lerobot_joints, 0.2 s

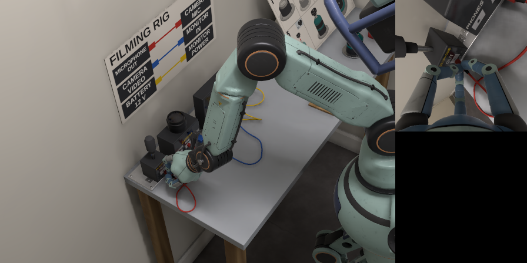R joints -12 39 119 -133 32 -18, 543 31 45, 63 -24 -74, -69 26 -67, 0, tips 0 -3 140, 10 2 144, -10 2 144. Torso joints 280. Base. Camera 92 975 1309, 24 -64 -73, -96 -25 -9
{"j1.pos": -12.3, "j2.pos": 39.1, "j3.pos": 119.1, "j4.pos": -133.1, "j5.pos": 32.2, "j6.pos": -17.6, "grip.pos": 0, "thumb_x.pos": 0.0, "thumb_y.pos": -2.9, "thumb_z.pos": 140.2, "index_x.pos": 9.7, "index_y.pos": 2.1, "index_z.pos": 144.0, "middle_x.pos": -10.2, "middle_y.pos": 1.5, "middle_z.pos": 143.9, "t1.pos": 280.2, "forward.pos": 0.0, "left.pos": 0.0, "turn_left.pos": 0.0}

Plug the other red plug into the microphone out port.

{"j1.pos": -11.9, "j2.pos": 39.5, "j3.pos": 118.1, "j4.pos": -133.0, "j5.pos": 31.9, "j6.pos": -18.2, "grip.pos": 17, "thumb_x.pos": 0.0, "thumb_y.pos": 12.5, "thumb_z.pos": 129.4, "index_x.pos": -21.1, "index_y.pos": -11.8, "index_z.pos": 117.3, "middle_x.pos": 21.4, "middle_y.pos": -11.8, "middle_z.pos": 117.4, "t1.pos": 280.3, "forward.pos": 0.1, "left.pos": 0.0, "turn_left.pos": 0.0}
